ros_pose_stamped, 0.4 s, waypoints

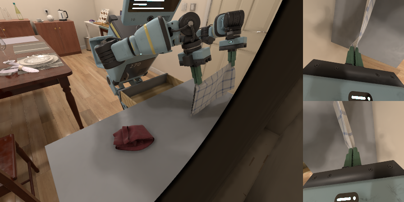R 674 -128 995, 35 12 -93, 94 -3 35, 2. L 673 171 996, 35 -13 -93, -94 -5 -35, 2. Base. Camera 930 -599 1253, -61 54 -58, 65 76 2
right_pose: {position: {x: 0.6738, y: -0.1279, z: 0.9951}, orientation: {x: 0.699, y: 0.690, z: 0.169, w: 0.082}}
right_gripper: {position: 0.0018}
left_pose: {position: {x: 0.6731, y: 0.1709, z: 0.9957}, orientation: {x: -0.703, y: 0.685, z: -0.173, w: 0.078}}
left_gripper: {position: 0.0022}
base: {forward: 0.0000, left: 0.0000, turn_left: 0.000}

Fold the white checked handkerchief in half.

right_pose: {position: {x: 0.6078, y: -0.1282, z: 0.9506}, orientation: {x: 0.698, y: 0.691, z: 0.169, w: 0.081}}
right_gripper: {position: 0.0001}
left_pose: {position: {x: 0.6069, y: 0.1709, z: 0.9510}, orientation: {x: -0.703, y: 0.686, z: -0.173, w: 0.077}}
left_gripper: {position: 0.0004}
